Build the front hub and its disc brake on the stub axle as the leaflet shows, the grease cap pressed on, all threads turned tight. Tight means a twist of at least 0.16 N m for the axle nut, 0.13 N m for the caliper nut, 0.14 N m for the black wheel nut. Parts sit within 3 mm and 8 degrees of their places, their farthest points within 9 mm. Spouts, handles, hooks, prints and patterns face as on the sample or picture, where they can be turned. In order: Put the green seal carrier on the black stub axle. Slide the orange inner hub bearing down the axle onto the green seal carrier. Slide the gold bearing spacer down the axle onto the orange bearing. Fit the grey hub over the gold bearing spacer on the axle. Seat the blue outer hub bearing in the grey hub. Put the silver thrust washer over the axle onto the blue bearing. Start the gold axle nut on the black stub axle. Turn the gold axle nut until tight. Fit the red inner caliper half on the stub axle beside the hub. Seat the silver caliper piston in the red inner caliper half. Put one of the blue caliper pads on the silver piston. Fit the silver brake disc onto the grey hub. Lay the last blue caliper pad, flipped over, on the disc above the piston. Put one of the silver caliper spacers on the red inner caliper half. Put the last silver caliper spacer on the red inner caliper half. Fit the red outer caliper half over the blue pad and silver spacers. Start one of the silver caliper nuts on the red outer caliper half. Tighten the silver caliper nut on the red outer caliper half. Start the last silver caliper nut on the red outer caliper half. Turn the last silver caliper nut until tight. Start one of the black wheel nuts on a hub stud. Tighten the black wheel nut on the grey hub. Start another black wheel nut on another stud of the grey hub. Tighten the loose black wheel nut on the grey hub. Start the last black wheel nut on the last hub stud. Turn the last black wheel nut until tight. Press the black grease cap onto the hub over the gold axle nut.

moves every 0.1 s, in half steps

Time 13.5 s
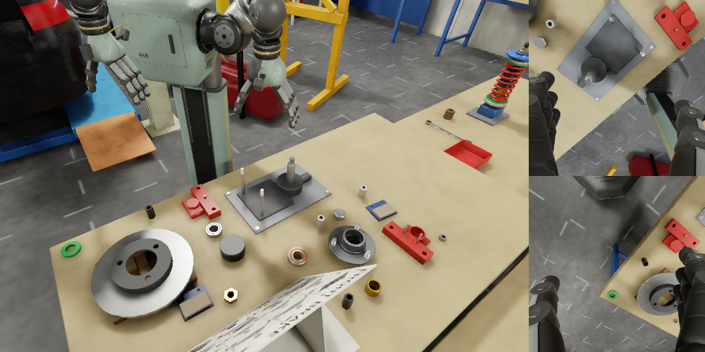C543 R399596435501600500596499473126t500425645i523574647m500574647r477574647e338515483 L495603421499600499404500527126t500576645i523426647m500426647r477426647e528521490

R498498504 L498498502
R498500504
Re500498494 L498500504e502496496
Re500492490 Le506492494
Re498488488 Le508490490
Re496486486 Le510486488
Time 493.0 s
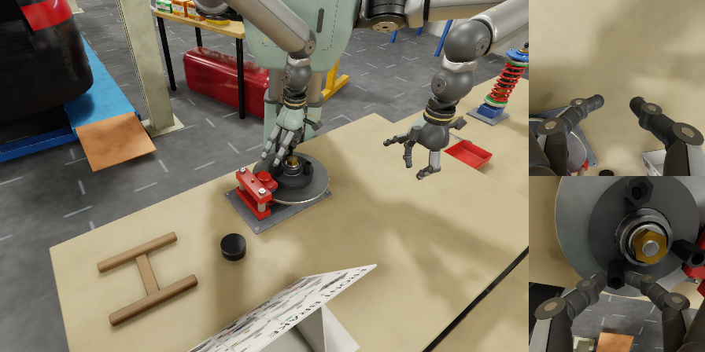C543 R516645441499600500434500425016t500481645i523602630m500515646r477602630e467522417 L592630401499600500529500404028t500524645i523398629m500478647r477398629e650537438

R500498504500586498500t500512495m500481492
R500498504500606500500i500494505m500482492r500494505e492516494
R500498504498610500500t500512495i500494505m500481492r500494505
R500498504498610500500i500493505r500494505
R500498504498612500500t500511496i500493505r500493505
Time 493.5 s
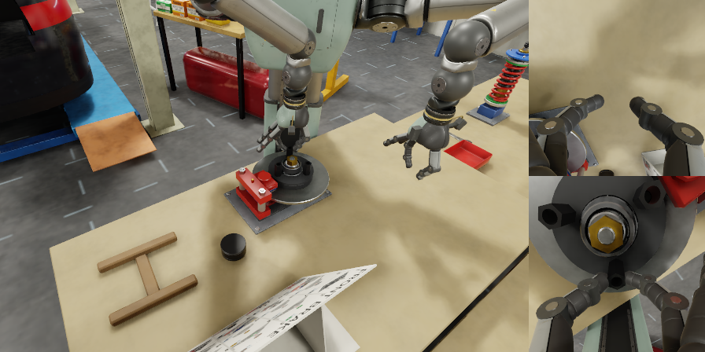C543 R516645441500600500401500513014t500483644i523592638m500514646r477592638e464527415 L592630401499600500529500404028t500524645i523398629m500478647r477398629e650537438

R500498504498610500500i500494504r500496503e494514494
R500498504498610498500i500494504
R502498504500610498500
R502498504500610500500
R502498502498610500500e494516494
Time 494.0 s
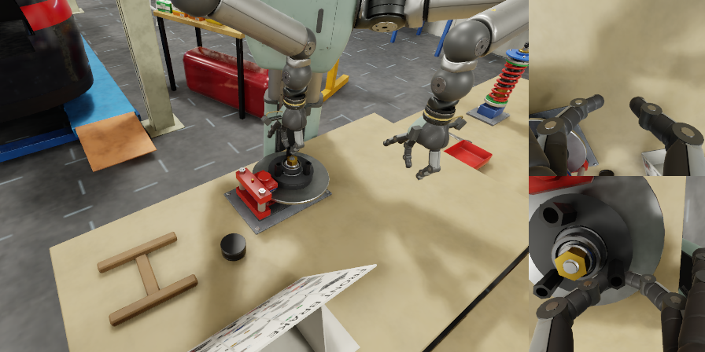C543 R516645442499600500461500592014t500483644i523585642m500514646r477590640e462532413 L591630401499600500529500404028t500524645i523398629m500478647r477398629e650537438

R502498502498610500500
R502498502498612498500
R502498502498610498500e490514496
R502498502498610500500
R502498502500610500500
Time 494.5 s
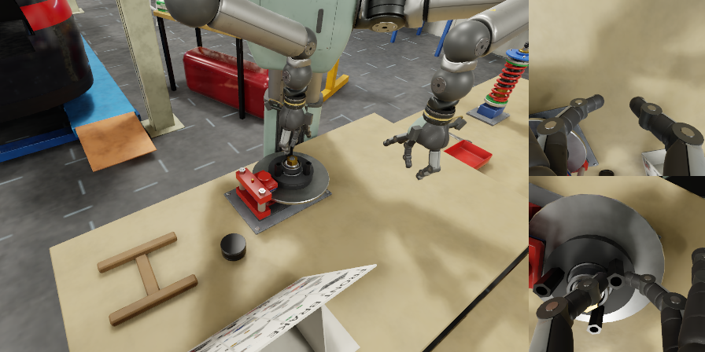C543 R516645442499600500559500581014t500482645i523585643m500514646r477589640e460537412 L591630401499600500529500404028t500524645i523398629m500478647r477398629e650537438

R502498500498610498500
R500498500498610500500e492514496
R500498500498610500500
R500498500498606500500t500509497m500487495
R500498500498580500500t500503499m500495499
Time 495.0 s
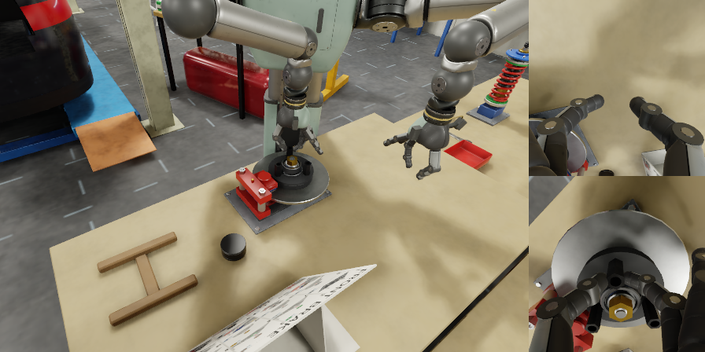C543 R516645442499600500600501495014t500482645i523585643m500514646r477589640e458542411 L592630401499600500529500404028t500524645i523398629m500478647r477398629e650537438

R498498500500546500500t500500499m500501500e496502500
R498498502500520498500t500499500
R498498502500498500500m500501500
R498494502500454500500t500499500
R500488502500412500500t500497500m500503500
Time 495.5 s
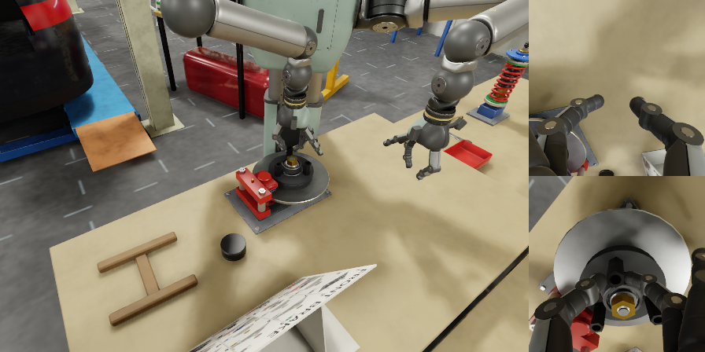C543 R516644441500600500600500504018t500480645i523585643m500516647r477589640e458541411 L592630401499600500529500404028t500524645i523398629m500478647r477398629e650537438

R498484504500394500500t500495500i500506496m500506500r500504497e502472504
R498484504500390500500t500495500i500509494r500506496e504468506
R498490504500390500500t500497500i500510493e502478504
R498496502502390500500t500500499i500509493r500509493e502482504
R496498502502390500500t500501500i500509493m500501500r500508493
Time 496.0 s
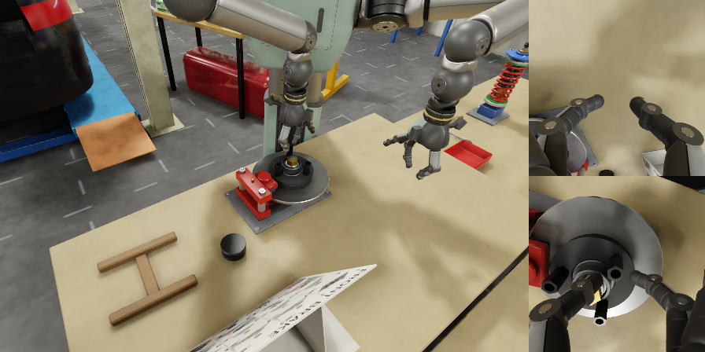C543 R516641442500600500548500588028t500476645i523596635m500521647r477597634e459535412 L592630401499600500529500404028t500524645i523398629m500478647r477398629e650537438

R498500502500390500500i500507494r500506495
R498500502500390500500i500505496r500504496
R498498502500390500500e506482506
R498498502500388500500i500503498r500503497
R498498502500390500500i500501499r500504496
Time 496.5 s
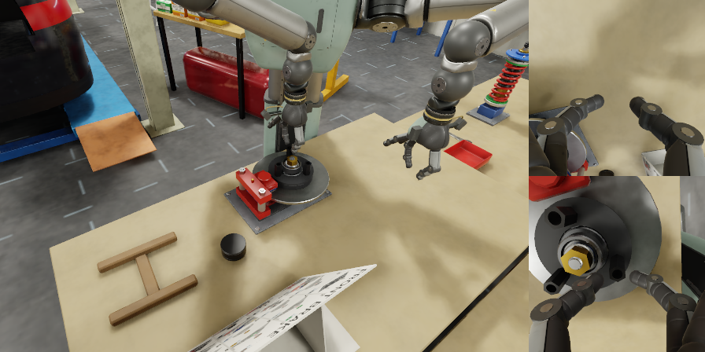C543 R516642442500600500449500586028t500476645i523602630m500522647r477599632e461530413 L592630401499600500529500404028t500524645i523398629m500478647r477398629e650537438

R498500502502390500500i500501499r500504496e506482506
R498500502502390500500
R498498502500388500500
R498500502500390500500
R498504502500390500500e512486506
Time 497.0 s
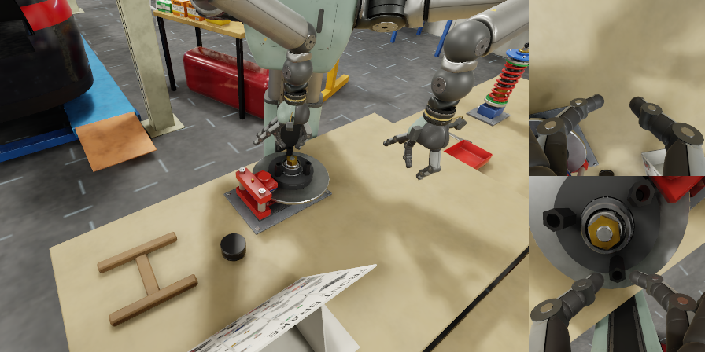C543 R516642441500600500400500501028t500476645i523603629m500522647r477599632e463526415 L592630401499600500529500404028t500524645i523398629m500478647r477398629e650537438

R498510502502390500500
R498514502502390500500
R498514502500394500500t500502500m500498500r500503497e516494504
R498508500500420500500t500505500m500495500e510490504
R500500502500452498500t500505500m500495500e504494504
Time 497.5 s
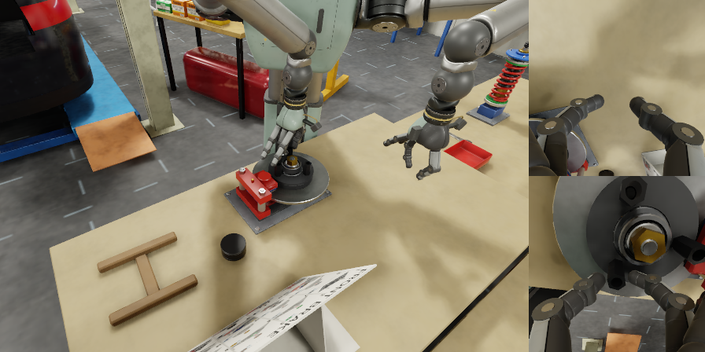C543 R516645441500600500435500424023t500479645i523603629m500519647r477598633e467524416 L592630401499600500529500404028t500524645i523398629m500478647r477398629e650537438

R498498502500480498500t500505500m500495500r500504496
Rt500505500m500495500
R498500502500500500500t500503499i500499501m500495498r500504497
Rt500507497i500496503m500488495r500502499
R498498504500508500500t500513494i500494505m500481491r500498501
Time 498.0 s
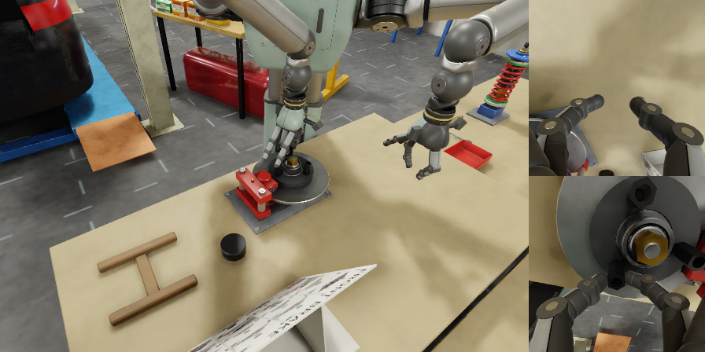C543 R516645441500600500439500421015t500482645i523600631m500515646r477600632e467523416 L592630401499600500529500404028t500524645i523398629m500478647r477398629e650537438

R498498504500544500500t500519491i500494505m500472485r500494505
R498498504500584500500t500521490i500494505m500469483r500494505
R498498504498604500500t500521490i500494505m500469483r500496503
R498498504498606500500i500493505r500496503
R498498506498606500500i500493504e492514494
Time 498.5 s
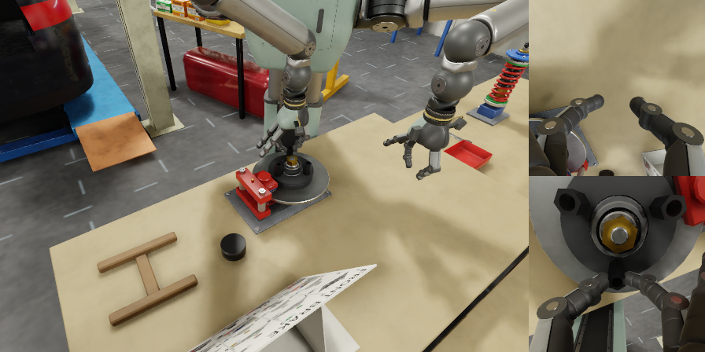C543 R516645441500600500400500490013t500484644i523591639m500514646r477591639e464528414 L591630401499600500529500404028t500524645i523398629m500478647r477398629e650537438

R500498504500608500500i500496503r500497502
R500498506500606500500i500495503
R500498506498606498500e492514494
R500498506498606498500i500498501m500468483
R500498506500606500500i500498501r500499500
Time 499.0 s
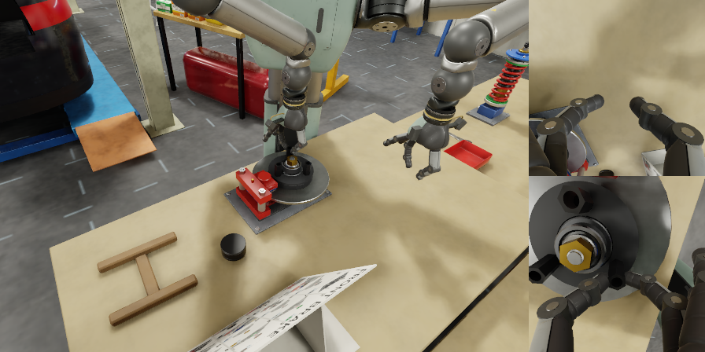C543 R516645441500600500438500578013t500484644i523585642m500514646r477589640e462532413 L591630401499600500529500404028t500524645i523398629m500478647r477398629e650537438

R502498504500606500500
R502498504498608500500i500498501r500498501
R502498504498606498500i500498501r500495503e496512498
R502498504498604498500
R500498502500582500500
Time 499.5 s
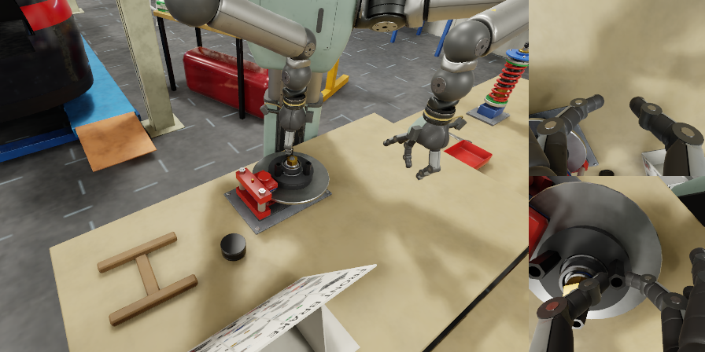C543 R516645442500600500529500596013t500484644i523583643m500514646r477583643e460536412 L591630401499600500529500404028t500524645i523398629m500478647r477398629e650537438

R496498502500560500500
R496496502498550500500i500498501
R496498502498546500500
R498498502498546500500
R498496502500546500500
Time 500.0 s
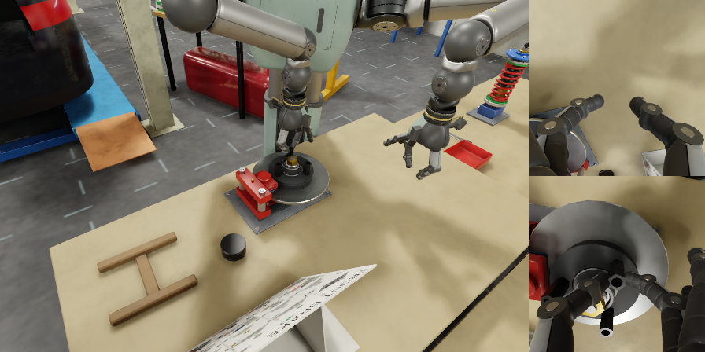C543 R516645442500600500569500573013t500484644i523581644m500514646r477583644e459539411 L592630401499600500529500404028t500524645i523398629m500478647r477398629e650537438

R498498502500546500500
R496498500498544500500
R496496502498526500500
hold
R498498500500502500500
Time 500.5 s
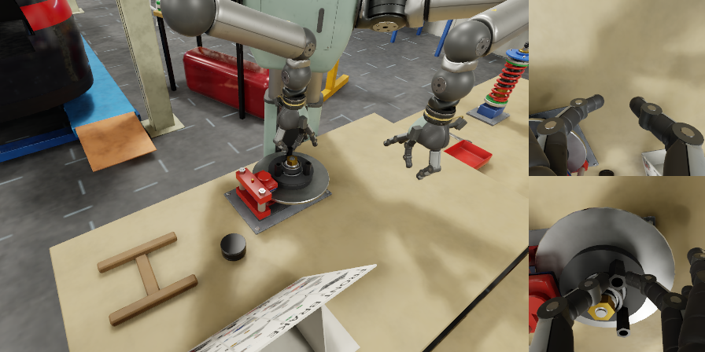C543 R516645442500600500584500554013t500484644i523581644m500514646r477583644e458541411 L592630401499600500529500404028t500524645i523398629m500478647r477398629e650537438

hold
Rt500516494m500475488
R498496500t500505498m500491497
Rt500499500m500500501
Rm500501500
hold
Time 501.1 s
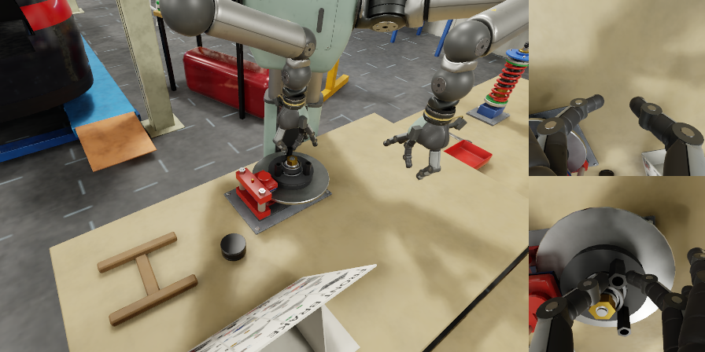C543 R515645441500600500585500553018t500482644i523581644m500518647r477583644e458541411 L592630401499600500529500404028t500524645i523398629m500478647r477398629e650537438

R498498502t500499500m500499499
Rt500497500m500501499
Rt500495500m500503499
R498496504t500497500
R498488504i500501499r500501499e498484502
R496474500t500499500i500511493m500502500r500510493
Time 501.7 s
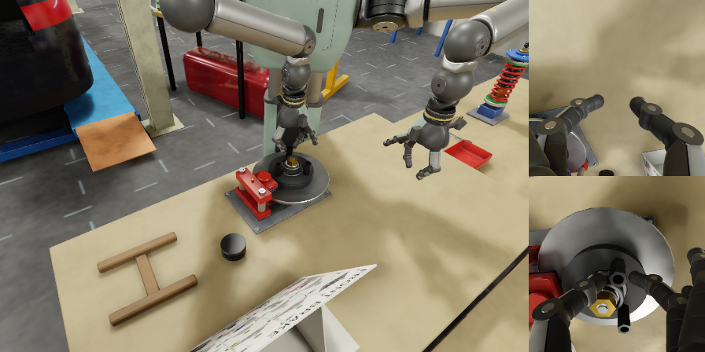C543 R515643442500600500585500553024t500479644i523582644m500521646r477583643e458539411 L592630401499600500529500404028t500524645i523398629m500478647r477398629e650537438

R492456488500506500500t500498500i500516490r500512492
R485444474500514500500t500497500i500515490m500502500r500513491
R471458447500524500500t500494500i500511492m500505500r500510492
R456480423500534500500t500491500i500507494m500508500r500508494
R448498409500540500500t500489500m500510500r500506496
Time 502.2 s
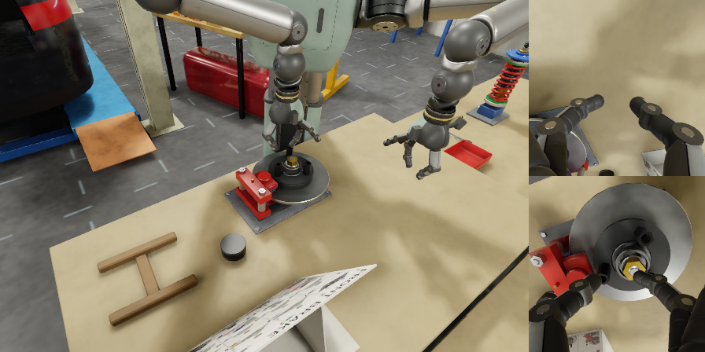C543 R508634428500600500594500534038t500472645i523601631m500527646r477600631e444532414 L592630401499600500529500404028t500524645i523398629m500478647r477398629e650537438

R448508403500542500500t500488500m500511500e436506514
R450514403500544500500t500487500i500504497m500512500r500501499
R450518403498544500500t500487500i500503498m500512500
R448526405498544502500t500487500i500503497m500512500r500502498
R448532405498542502500
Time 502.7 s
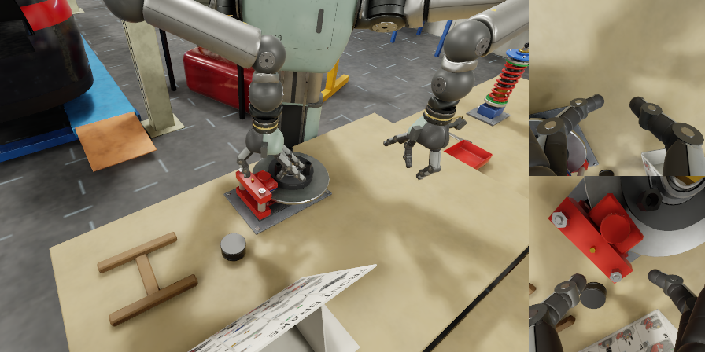C543 R494639400500600501600500494072t500455645i523601631m500544646r477600631e430536417 L592630401499600500529500404028t500524645i523398629m500478647r477398629e650537438

R450536407498540500500e488528498
R450540407498540500500i500503497r500503497e496528496
R452544411498540500500e502534494
R454546415498540500500e508538492
R460546427498534500500
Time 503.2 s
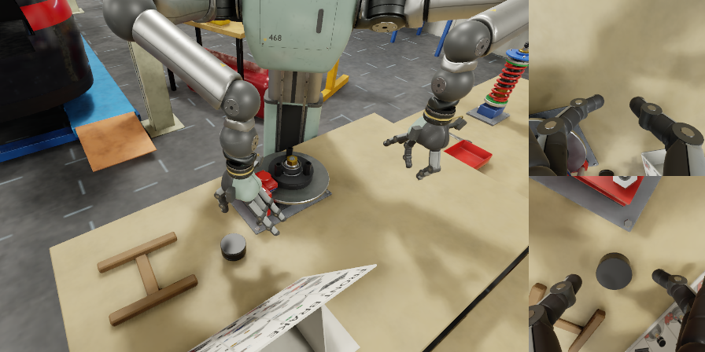C543 R481651375500600501590501457079t500451645i523600632m500547646r477600631e429545416 L592630401499600500529500404028t500524645i523398629m500478647r477398629e650537438

R469546443498526500500
R483538468498514500500
R494526490498504500500
R498514500
hold
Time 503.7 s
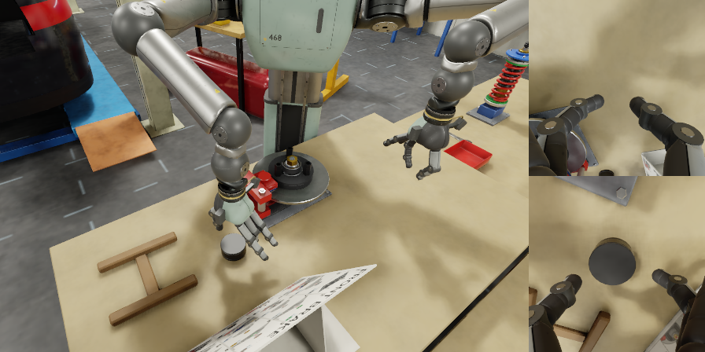C543 R478659369500600500586500449079t500451645i523600632m500547646r477600631e431552414 L592630401499600500529500404028t500524645i523398629m500478647r477398629e650537438

hold
hold
R496506502
R494516504
R490526506500502500500
R490532504
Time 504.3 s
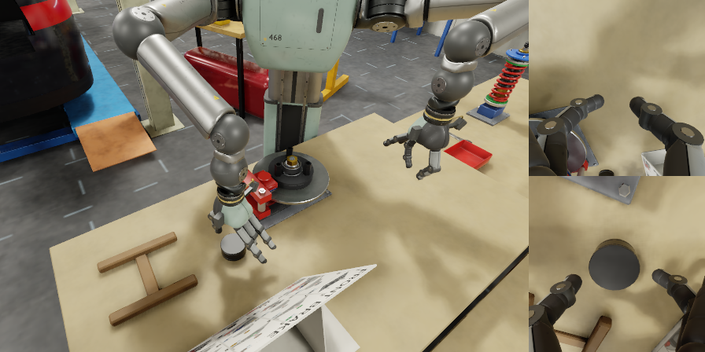C543 R477663369500600500586500449079t500451645i523600632m500547646r477600631e431554415 L592630401499600500529500404028t500524645i523398629m500478647r477398629e650537438

R494530504
R498524504
R498520502
R498514502t500503500i500503498m500498500r500502498
R498508504t500506500m500494500
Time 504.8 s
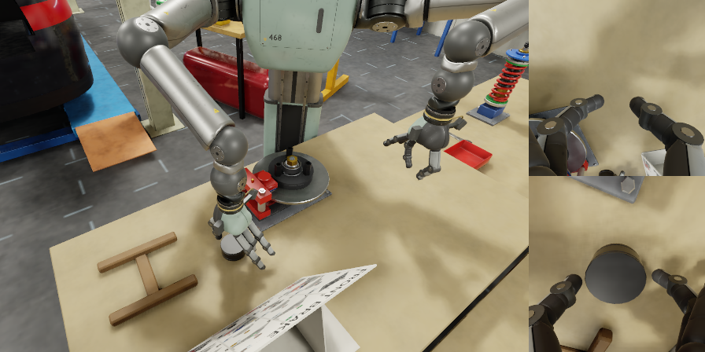C543 R477669369500600500586500449077t500452645i523601631m500546646r477600632e432559414 L592630401499600500529500404028t500524645i523398629m500478647r477398629e650537438

Rt500509500m500491500
Rt500510500m500489500
Rt500510500m500494500r500503497
Rt500504500m500493500
Rt500515498i500496504m500475495r500501499
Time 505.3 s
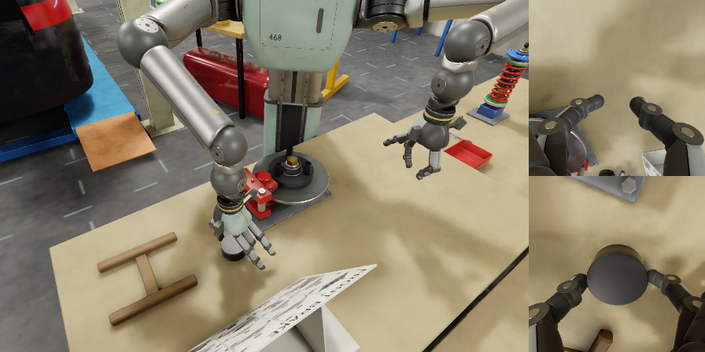C543 R476670369500600500586500449063t500459645i523602629m500540647r477599632e432559414 L592630401499600500529500404028t500524645i523398629m500478647r477398629e650537438

Rt500526494i500494505m500458486r500498502
R498498502t500530492i500494505m500454483r500495504
R498494502t500533491i500494505m500454482r500494505
R498490502i500494505r500494504
R498484502i500493505r500495503
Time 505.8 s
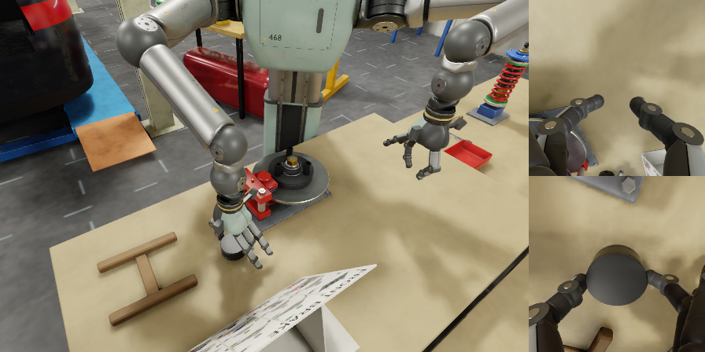C543 R476668369500600500586500449060t500460645i523594637m500537646r477590639e432558414 L592630401499600500529500404028t500524645i523398629m500478647r477398629e650537438

R500480502r500497502
R500466504e498476500 Le498500496
R500450506500496500500i500496502e494464500
R504430510500492500500i500495503e490456504 Le496492496
R510416520500486500500e490450506
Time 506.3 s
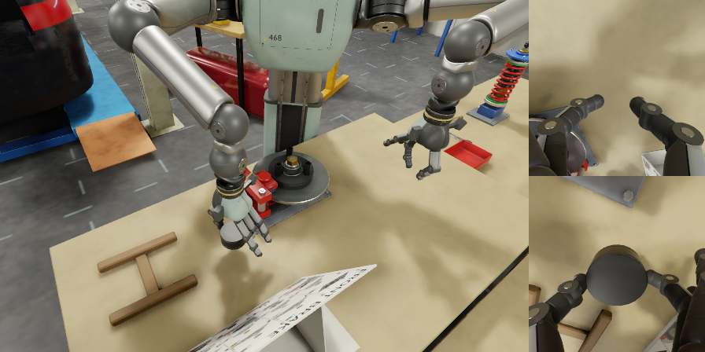C543 R478655370500600500588500452060t500460645i523586642m500537646r477586642e430551415 L592630401499600500529500404028t500524645i523398629m500478647r477398629e650537438

R521410534500474498500i500495503e488440510
R529412551500462500500
R542424567500448500500
R552440579502438500500
R556456589502432500500
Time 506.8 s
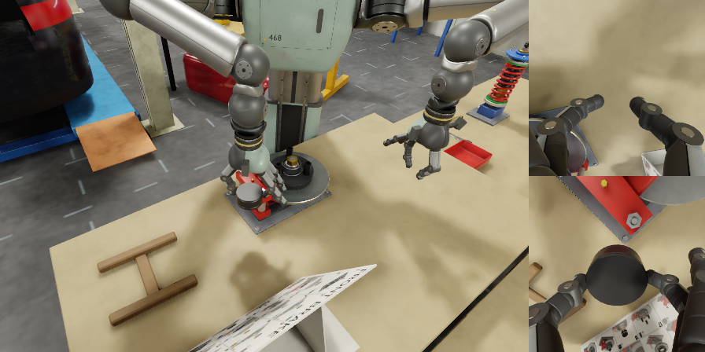C543 R489636387500600500600500496060t500460645i523582644m500537646r477587642e428536418 L592630401499600500529500404028t500524645i523398629m500478647r477398629e650536439

R558466593502428500500e526464499
R560476595502426500500e536466497
R560482593502428500500e542476493
R560490595502428500500e548484491
R558496591500428498500e556486491
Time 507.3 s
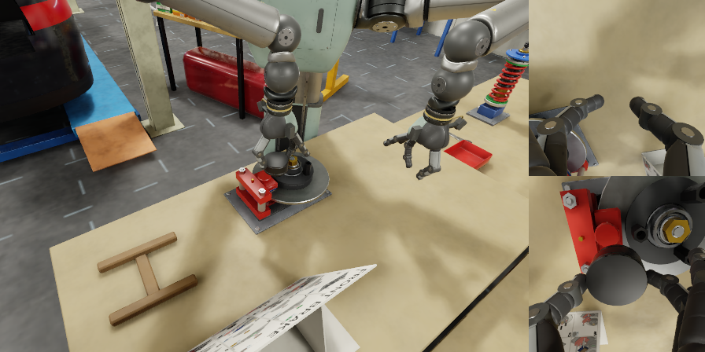C543 R505631412500600500580500560060t500460645i523582644m500537646r477587642e438528417 L592630401499600500529500404028t500524645i523398629m500478647r477398629e650536438

R554502587500434498500
R548502577502440500500
R537508561502452500500
R529512545500466498500
R517514528500480498500
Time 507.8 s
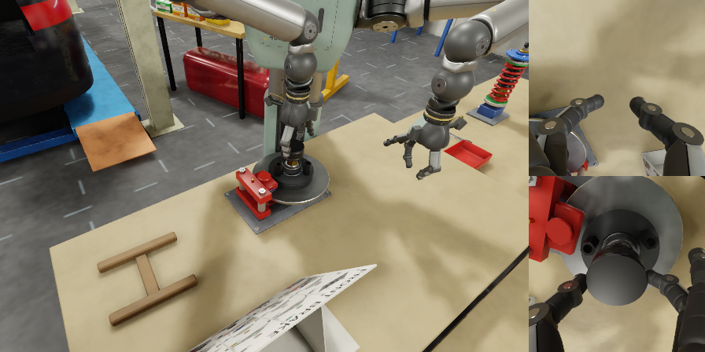C543 R517633429500600500545500589060t500460645i523582644m500537646r477587641e452527415 L592630401499600500529500404028t500524645i523398629m500478647r477398629e649536438

R504514514502490500500
hold
R498502502
hold
hold
R498504502496500500500
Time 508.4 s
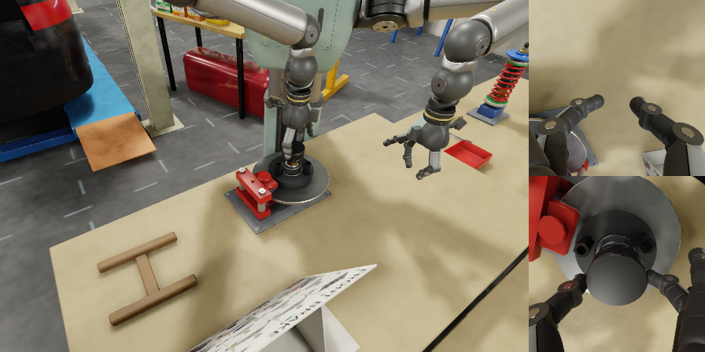C543 R517635429500600501543499590060t500460645i523582644m500537646r477587641e454529414 L591630401499600500529500404028t500524645i523398629m500478647r477398629e649536438

R498512502494500498500
R496518502
R496520502
R498520502
R500516502
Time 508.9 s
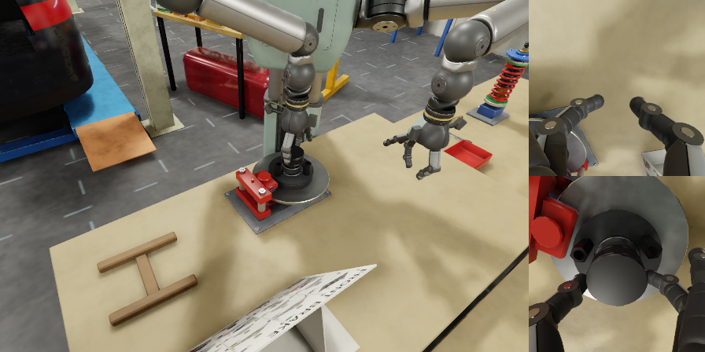C543 R517640429501600498543501590060t500460645i523582644m500537646r477587641e455532413 L591630401499600500529500404028t500524645i523398629m500478647r477398629e649536438

hold
hold
hold
R498504502
R498508502e506502500
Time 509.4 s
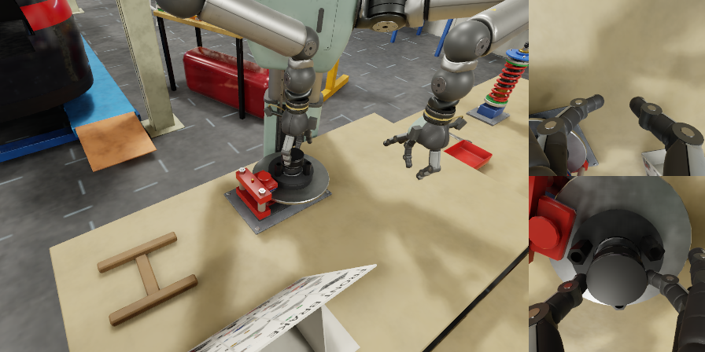C543 R517642429501600498543501590060t500460645i523582644m500537646r477587641e455533413 L591630401499600500529500404028t500524645i523398629m500478647r477398629e650536438

R498510502
R498510502
R498512502
R500512502
R500514502
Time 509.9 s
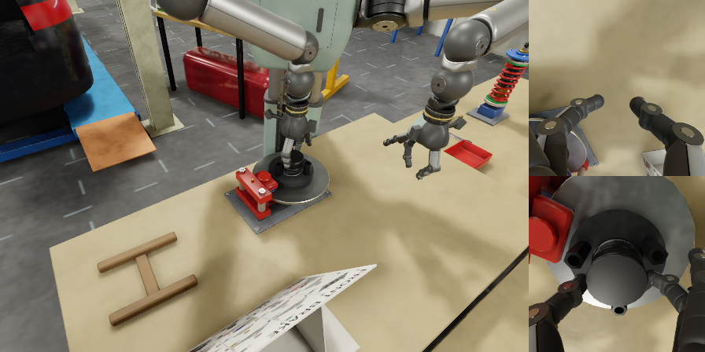C543 R517644429501600498543502590060t500460644i523582644m500537646r477587641e456534412 L591630401499600500529500404028t500524645i523398629m500478647r477398629e649536438

R498516502
R498516502
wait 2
R500508502t500516497m500475495r500501499
R500500502t500499500m500499500r500501500
R500500502m500500501
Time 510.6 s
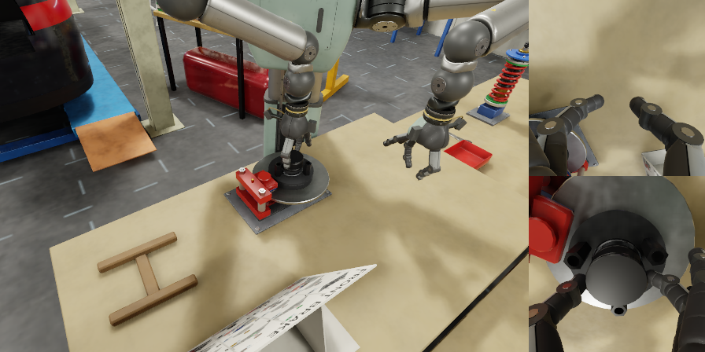C543 R517644429501600498543501590063t500458644i523582644m500539646r477586642e456534412 L591630401499600500529500404028t500524645i523398629m500478647r477398629e649536438

Rm500501500r500501499
Rt500501500
Rt500499500
Rt500496500i500501499m500504500r500502499
Rt500491500i500511493m500508500r500508495
Ri500513492m500508500r500511492
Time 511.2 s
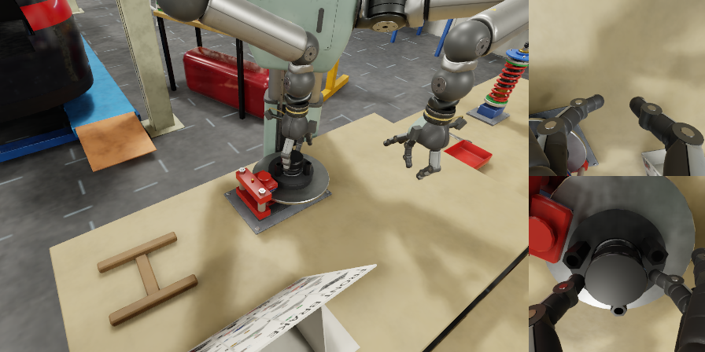C543 R517644429501600498543501590075t500453645i523587641m500545646r477591638e456534412 L592630401499600500529500404028t500524645i523398629m500478647r477398629e650536438

R498496502t500496500i500513491m500504500r500508494
R498486502i500510492r500507495
R492474502i500508493r500506495
R474464501500502500500i500506495
R452462501r500503497
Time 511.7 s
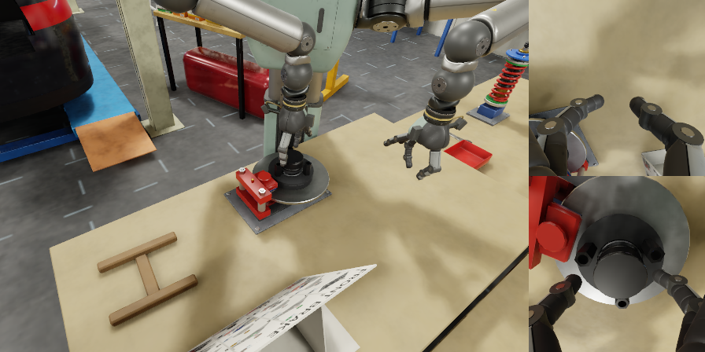C543 R514638429501600498544502590079t500451644i523601630m500547646r477601631e453531413 L592630401499600500529500404028t500524645i523398629m500478647r477398629e650536438

R422472500500504500500
R398484498e397480528
R384490497502504500500r500503497e385482541
R382490499502504500500e375494549
R382490501500504502500e379500557
